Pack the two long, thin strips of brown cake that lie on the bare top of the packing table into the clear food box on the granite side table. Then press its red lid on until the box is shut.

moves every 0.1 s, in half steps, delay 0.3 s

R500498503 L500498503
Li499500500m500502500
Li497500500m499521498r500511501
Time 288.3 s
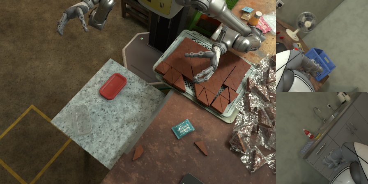C565 R430715429507519402400506494104t509490633i525612635m507613635r489613631e443787509 L563711380403509479479498598104t509510633i525388635m506387635r489387631e665756456

Li494500500m498547484r499545493
Li493500500m500559458r499564468
Lm501543454r500555443
Li497500500m502519466r501526449
Lr501506475
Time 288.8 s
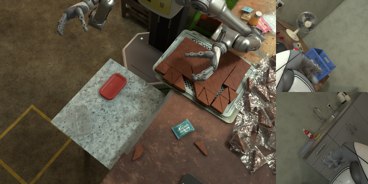C565 R430715429507519402400506494104t509490633i525612635m507613635r489613631e443787508 L563711380403509479479497598089t509510633i521388635m505423627r488417630e665755456

Lm500501493r501501493
Lt501498501i500503501m500500495r501499497
L488506489502496496500t501494501i500507501
L471518467506488488500t502491501i500510501r500499498
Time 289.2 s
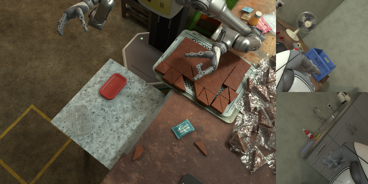C565 R430715429507519402400506494104t509490633i525612635m507613635r489613631e443787508 L563711380403509479479497598073t509510633i517388634m507453585r489457575e665755456

L455528446508482481500t502490500i500510500
L447534433510476477500t501493500i500510500
L443536428510474474500i500510497
L442536426512472473500t501498498i500511493
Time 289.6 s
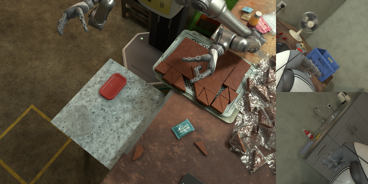C565 R430715429507519402400506494104t509490633i525612635m507613635r489613631e443787508 L560714375404515475474496597063t510504634i516397636m506453581r489457572e664755450

L443536425512472473500t501494499i500510490
L443536425510472471500t502491496i500504495e422454378
L443536428510472471500t502490493i500504495e406468388
L444538432512472473500t503490491e395484400
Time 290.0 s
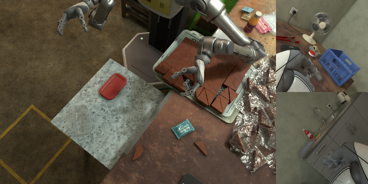C565 R430715429507519402400506494104t509490633i525612635m507613635r489613631e443787508 L548722360414533461457495590048t511497634i517411631m506453580r489457572e656747426

L444540439514472476500t501494496i500502499e390492413
L447542453515472478500t500496501i501506498m500500498r500500498e395482422
L451542467517472479500t500500499i500500499m500499500r500500499e403466432
L455544482518470481500t500499498i499500500r500500501e409462440
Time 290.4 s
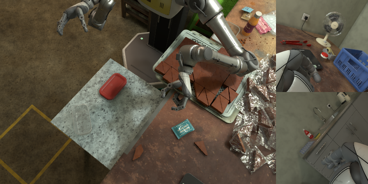C565 R430715429507519402400506494104t509490633i525612635m507613635r489613631e443786508 L538731344430550449440498580033t514484626i517417624m506453580r489457572e638741404

L460544491518470484500t500499496i499497500m500500501r500500501e412468450
L462546497519470485500e411478458
L462546500520470487500t500499498e412472463
L460546501520470487500e415438460
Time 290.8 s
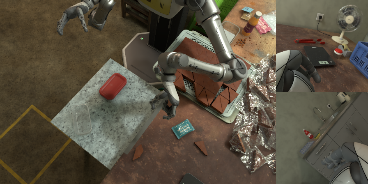C565 R430715429507519402400506494104t509490633i525612635m507613635r489613631e443786508 L530740337446563444427498568031t514483625i517418624m506453580r489457571e619736391

L466540502518472488500e420414464
L473536501516474488500e426416472
L478530502514480492500e438442483
L483524501511484494500e449466490
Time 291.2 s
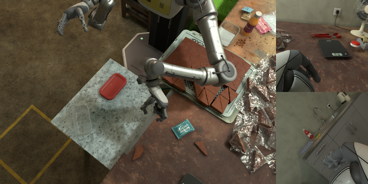C565 R430715429507519402400506494104t509490633i525612635m507613635r489613631e443787508 L521752336467576444413498549030t514481622i516417623m507453580r489457571e602728382

L488514502508490497500e465480495
hold
L500498503502500499500
hold
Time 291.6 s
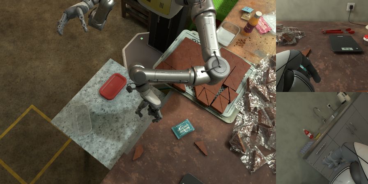C565 R430715429507519402400506494104t509490633i525612635m507613635r489613631e443786508 L518758336480582447406500535030t514481622i516417623m507453580r489457571e589715378

hold
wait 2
L498496504
hold
hold
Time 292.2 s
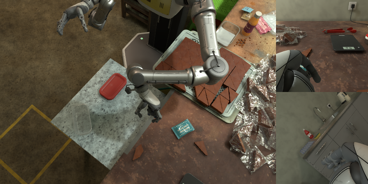C565 R430715429507519402400506494104t509490633i525612635m507613635r489613631e443786508 L518759336481583448406500535030t514481622i516417623m507453580r489457571e587713378

hold
L494512482e486492498
L486528460e475482497
L481538444e466474496
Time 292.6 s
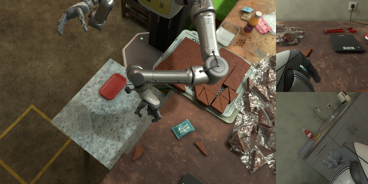C565 R430715429507519402400506494104t509490633i525612635m507613635r489613631e443786508 L517759336481583448406500535030t514481622i516417623m507453580r489457571e587713378

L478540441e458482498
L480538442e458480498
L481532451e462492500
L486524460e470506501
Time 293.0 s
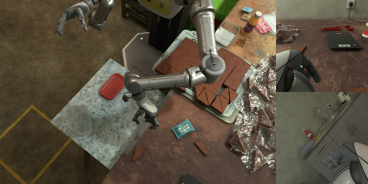C565 R430715429507519402400506494104t509490633i525612635m507613635r489613631e443787508 L515764329481583448406500535030t514481622i516417623m507453580r489457571e583710377

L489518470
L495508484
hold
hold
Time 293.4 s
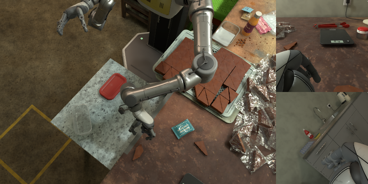C565 R430715429507519402400506494104t509490633i525612635m507613635r489613631e443786508 L511772318481583448406500535030t514481622i516417623m507453580r489457571e575708377

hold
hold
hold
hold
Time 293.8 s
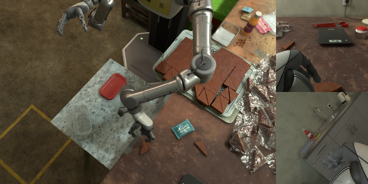C565 R430715429507519402400506494104t509490633i525612635m507613635r489613631e443787508 L510773316481583448406500535030t514481622i516417623m507453580r489457571e574709378

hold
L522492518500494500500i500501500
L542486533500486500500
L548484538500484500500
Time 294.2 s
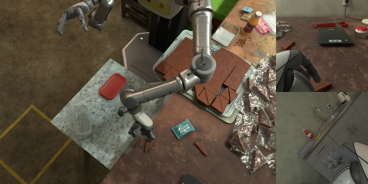C565 R430715429507519402400506494104t509490633i525612635m507613635r489613631e443787508 L510773316481583448406500535030t514481622i516417623m507453580r489457571e574709378

L538486531500488500500
L522492518500492500500
L509496508
hold
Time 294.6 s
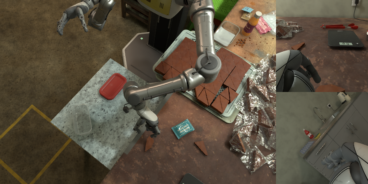C565 R430715429507519402400506494104t509490633i525612635m507613635r489613631e443787508 L518770322484583446404500527030t514481622i516418623m507453580r489457571e579708377

hold
L505518478502496499500i500499500
L511540453502494499500
L511554453500494500500
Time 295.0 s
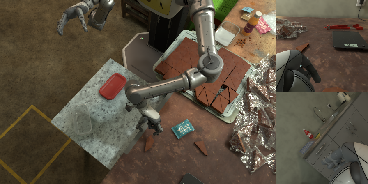C565 R430715429507519402400506494104t509490633i525612635m507613635r489613631e443787508 L520770323486583446403500525030t514481622i516418623m507453580r489457571e581707377

L508550468
L504540486
L503528498499500498500
L501514502
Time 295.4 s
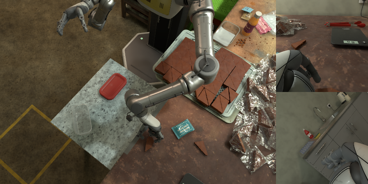C565 R430715429507519402400506494104t509490633i525612635m507613635r489613631e443787508 L521778315488583446402500521030t514481622i516417623m507453580r489457571e578711378

hold
L500504503500500500500
hold
Lt500499501i500502500
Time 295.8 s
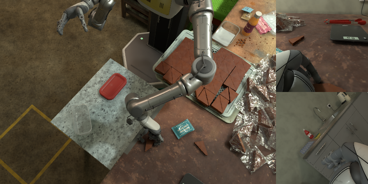C565 R430715429507519402400506494104t509490633i525612635m507613635r489613631e443786508 L522783314488583445402500521029t515481622i516417623m507453580r489457571e577715378

L501502502t501496501i501506500
L503500500t501492500i501509500
Lt500499500i500501500
Lt500497500i500502500m500500498r500500498
Lt500498500i500502499m500500497r500500497
Lm500500496r500500497
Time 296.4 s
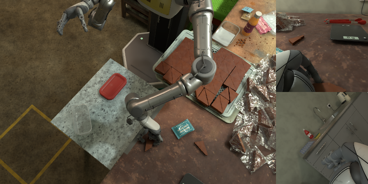C565 R430715429507519402400506494104t509490633i525612635m507613635r489613631e443787508 L522783314488583446402500521024t515478622i517422623m507453580r489457571e577715378

Lm500500497r500500497
Lt500498500i500502500m500500497r500499498
Lr500499498
L500496503t500498500
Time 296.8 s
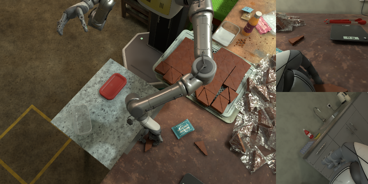C565 R430715429507519402400506494104t509490633i525612635m507613635r489613631e443787508 L522783313488583446402500521020t516475622i517425623m507453578r489457569e577715378

L500482503t500498500i500501500
L500464503t500498500i500501500
L500438503i500502500
L501424502t500498500
L501424502
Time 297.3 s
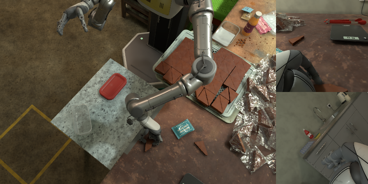C565 R430715429507519402400506494104t509490633i525612635m507613635r489613631e443787508 L522782314488583446402500521016t516473621i518427623m507453575r489456566e577714378

L500436503t500498500i500502500
L500460503
L500484503t500498500
Li500502500
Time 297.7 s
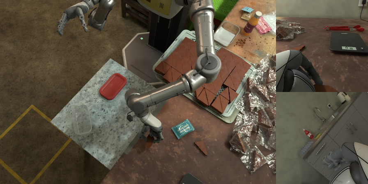C565 R430715429507519402400506494104t509490633i525612635m507613635r489613631e443787508 L522769314488583446402500521014t516471622i518428623m507453575r489456566e579707377

Lt500498500
hold
hold
Lm500500501r500500501
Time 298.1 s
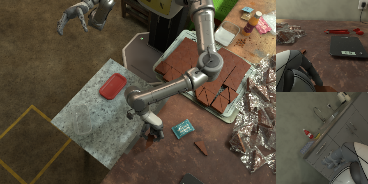C565 R430715429507519402400506494104t509490633i525612635m507613635r489613631e443787508 L522765314488583446402500521012t516470622i518429623m507453575r489456566e580705377

L486496501500506500500
L461494503502518499500m500500502r500500502
L438490503502530499500
L423488502502538499500m500500502r500501502
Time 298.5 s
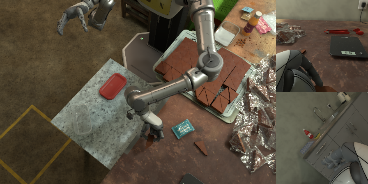C565 R430715429507519402400506494104t509490633i525612635m507613635r489613631e443787508 L522765314488583446402500521011t517469622i518430623m507453575r489456566e580705377

L419490501502540499500
L416490500503542498500
L416490500504542499500m500500501
L416488503503542500500
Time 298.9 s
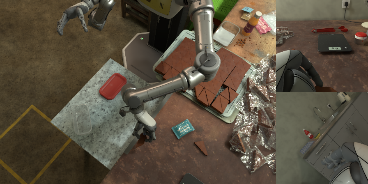C565 R430715429507519402400506494104t509490633i525612635m507613635r489613631e443787508 L513764314481584449406501535011t517469622i518430623m507453576r489456568e576704377

L418490503502542499500t500500501r500500501
L420490505502542499500
L423494512503542498500
L431498522503540495500t500499499
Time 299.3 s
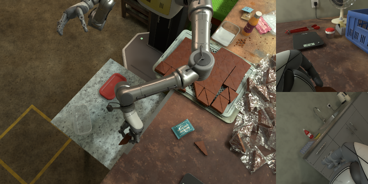C565 R430715429507519402400506494104t509490633i525612635m507613635r489613631e443787508 L493762314468586460423501563011t517469622i518430623m507453578r489457569e570703378

L439502536503540490500m500500501
L449508548503540488500
L456512558504538486500t500499500i500501500
L460516559504538486500
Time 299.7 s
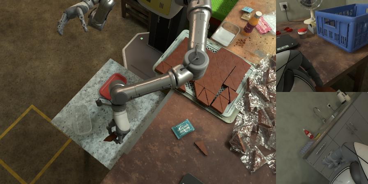C565 R430715429507519402400506494104t509490633i525612635m507613635r489613631e443787508 L477762316461588472444501583012t516470623i518430623m507453578r489457570e564703378

L460516562503538485500
L463516563504538482500
L461516567505536483500
L460516565505536483500
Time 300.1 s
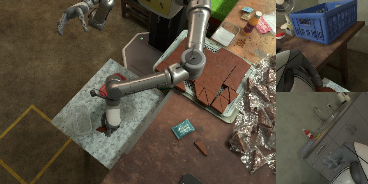C565 R430715429507519402400506494104t509490633i525612635m507613635r489613631e443787508 L467765327464592485469503595011t516469622i518430624m507454578r489457570e562703379

L462514561503536485500
L465512556503534485500
L472512548503528488500
L479508537503522490500
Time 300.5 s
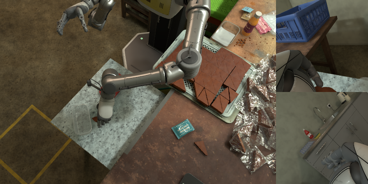C565 R430715429507519402400506494104t509490633i525612635m507613635r489613631e443787508 L460769341473596496495503600011t516469622i518430624m507454578r489457570e557703380

L487504526503514495500
L494500512502506499500
hold
hold
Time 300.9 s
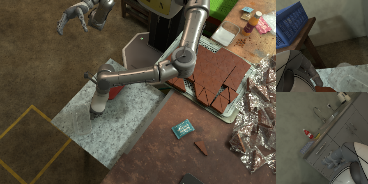C565 R430715429507519402400506494104t509490633i525612635m507613635r489613631e443787508 L454772350482598502515501599011t516469622i518430624m507454578r489457570e553704381

L501498502
hold
hold
hold
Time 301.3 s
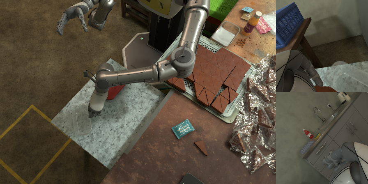C565 R430715429507519402400506494104t509490633i525612635m507613635r489613631e443787508 L453772352483598503518500598011t516469622i518430624m507454578r489457570e552704381

L497500500
L473504488
L446510477500498500500
L431514471
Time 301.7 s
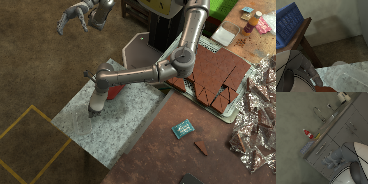C565 R430715429507519402400506494104t509490633i525612635m507613635r489613631e443787508 L453772352483598503518500598011t516469622i518430624m507454578r489457570e552704381

L431516471
L443512476498498501500
L456508484
L475502491
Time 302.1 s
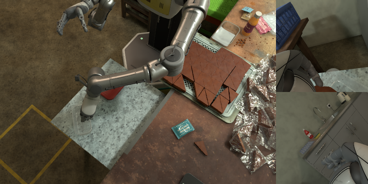C565 R430715429507519402400506494104t509490633i525612635m507613635r489613631e443787508 L442775347483598504517499599011t516469622i518430624m507454578r489457570e542707385

hold
hold
hold
hold
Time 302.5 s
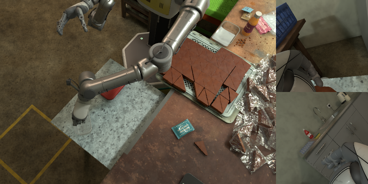C565 R430715429507519402400506494104t509490633i525612635m507613635r489613631e443786508 L434777344483598504517499599011t516469622i518430624m507454578r489457570e531710390

hold
L503496500
hold
hold
hold
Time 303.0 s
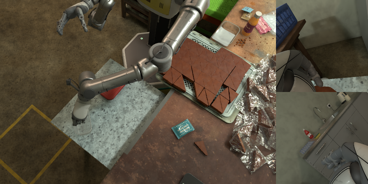C565 R430715429507519402400506494104t509490633i525612635m507613635r489613631e443787508 L434776344483598503516500599011t516469622i518430624m507454578r489457570e531710390

L504524505499498498500
L504550505
L502566506
L502564506
L502558506
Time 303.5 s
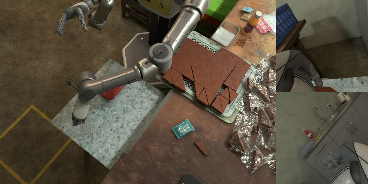C565 R430715429507519402400506494104t509490633i525612635m507613635r489613631e443787508 L434778343483598503516500599011t516469622i518430624m507454578r489457570e531711391

L504552505498498501500
L502542503
L502530503
L502516503500500500500
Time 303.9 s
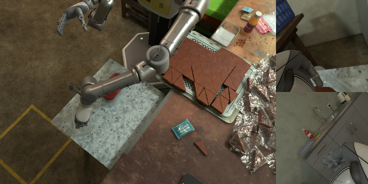C565 R430715429507519402400506494104t509490633i525612635m507613635r489613631e443787508 L434791344483599503516500599011t516469622i518430624m507454578r489457570e529718393

hold
hold
hold
Lt500501500i500501500
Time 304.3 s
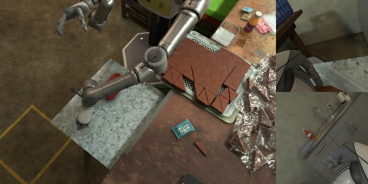C565 R430715429507519402400506494104t509490633i525612635m507613635r489613631e443787508 L434798344483599502515500599011t516469622i518430624m507454578r489457570e527722394

Lt500503500i500497500m500499501r500500501
Lt499506500i499493500m500499502
Lt499507500i499493500r500500501
Li499495500m500500501
hold
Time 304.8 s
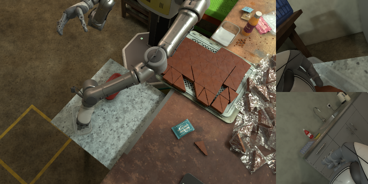C565 R430715429507519402400506494104t509490633i525612635m507613635r489613631e443787508 L435798344483599502515500599012t516470622i518430624m507454578r489457570e527722394

hold
hold
hold
hold
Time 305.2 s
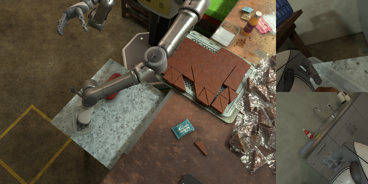C565 R430715429507519402400506494104t509490633i525612635m507613635r489613631e443787508 L435798344483599502515500599023t515476622i517422624m507453580r489457571e527722394

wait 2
L501486502
L501464502
L501438502
L502416503e513464487
L502408503e508462488
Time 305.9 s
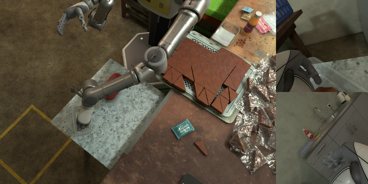C565 R430715429507519402400506494104t509490633i525612635m507613635r489613631e443787508 L435798344483599502515500599023t515477622i517422624m507453580r489457571e527722394

L501416502
L501440502
L501470502
hold
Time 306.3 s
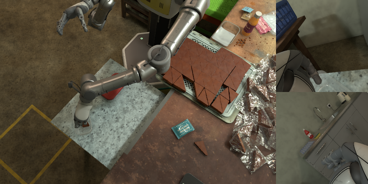C565 R430715429507519402400506494104t509490633i525612635m507613635r489613631e443786508 L434783344483599502515501599023t515477622i517422624m507453580r489457571e530714391

L503498500
hold
L507478502t500503500i500497500
L511448501500496503500t499504500i499496500
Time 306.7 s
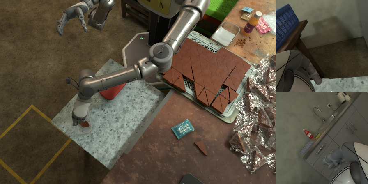C565 R430715429507519402400506494104t509490633i525612635m507613635r489613631e443786508 L434775344483599502515500599023t515477622i517422624m507453580r489457571e531710390

L529430498496490508500i500497500
L556440497494480515500
L577462495492474522500
L583480493493470523500
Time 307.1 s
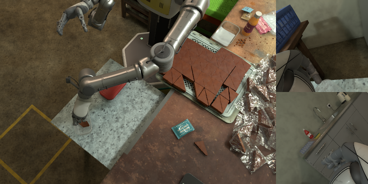C565 R430715429507519402400506494104t509490633i525612635m507613635r489613631e443786508 L435771344483598502514501599027t515479622i517419624m507453580r489457571e533707389

L582492494493470523500
L580496495492470522500
L582498494492470522500
L582496494492468522500
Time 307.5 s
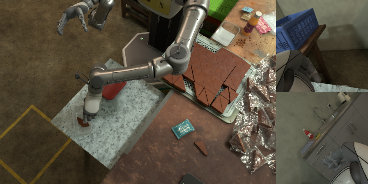C565 R430715429508519402400506494104t509490633i525612635m507613635r489613631e443786508 L446762343471596494500506600029t515481622i517418624m507453580r489457571e549701382

L582498494492468522500
L579498493492470522500
L579498493490470523500
L580498495490468523500
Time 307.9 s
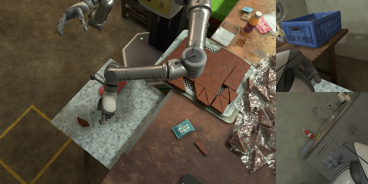C565 R430715429508519402400506494104t509490633i525612635m507613635r489613631e443786508 L464761340457588479474510596029t515481622i517418624m507453580r489457571e564700379

L580498495492468522500
L577498495492468522500
L576496493490470523500
L577498495490470523500
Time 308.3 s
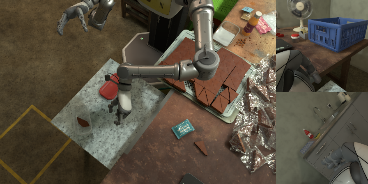C565 R430715429508519402400506494104t509490633i525612635m507613635r489613631e443786508 L478760338450580466456510589029t515481622i517418624m507453580r489457571e576701377

L579498493492468522500
L582498494494466518500
L585498491498464514500
L587500490502462509500
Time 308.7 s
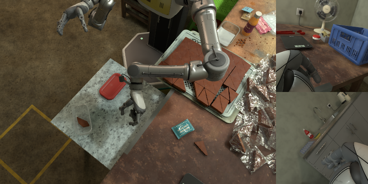C565 R430715429507519402400506494104t509490633i525612635m507613635r489613631e443786508 L495759336447567448434506575029t515481622i517418624m507453580r489457571e587703378

L587502490508462504500
L587502490510462500500
L585502489513462497500e519486505
L585504489515462496500e517478505
